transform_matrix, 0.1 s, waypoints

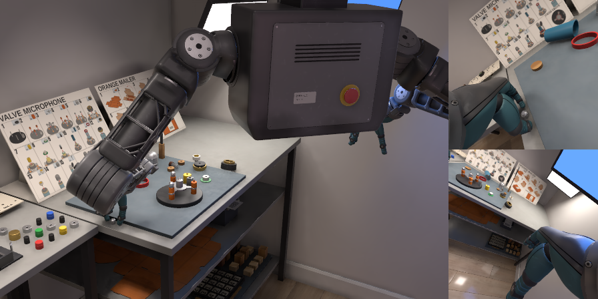R 330 -418 168, 0 0 -100, 86 50 1, 96, tips 15 -12 123, 21 106 124, 4 106 125, -13 107 122. L 319 419 15, 0 0 -100, -71 -71 0, 18, tips 15 -24 124, 16 -70 125, 6 -44 74, -10 -40 66. Base. Camera -975 498 738, 89 -28 -37, -29 -96 3
right matrix: -0.503 0.864 0.004 0.330 0.864 0.503 0.004 -0.418 0.001 0.005 -1.000 0.168; gripper: 0.096; thumb: 0.015 -0.012 0.123; index: 0.021 0.106 0.124; middle: 0.004 0.106 0.125; ring: -0.013 0.107 0.122
left matrix: 0.706 -0.708 -0.001 0.319 -0.708 -0.706 -0.002 0.419 0.000 0.002 -1.000 0.015; gripper: 0.018; thumb: 0.015 -0.024 0.124; index: 0.016 -0.070 0.125; middle: 0.006 -0.044 0.074; ring: -0.010 -0.040 0.066
base: 0.000 0.000 0.000

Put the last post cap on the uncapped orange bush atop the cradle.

right matrix: -0.503 0.864 0.007 0.330 0.864 0.503 0.004 -0.418 0.000 0.008 -1.000 0.168
left matrix: 0.698 -0.716 -0.010 0.319 -0.716 -0.698 -0.002 0.420 -0.006 0.009 -1.000 0.016; gripper: 0.009; thumb: 0.015 -0.030 0.124; index: 0.015 -0.063 0.125; ring: -0.010 -0.040 0.064
base: 0.000 0.000 -0.001
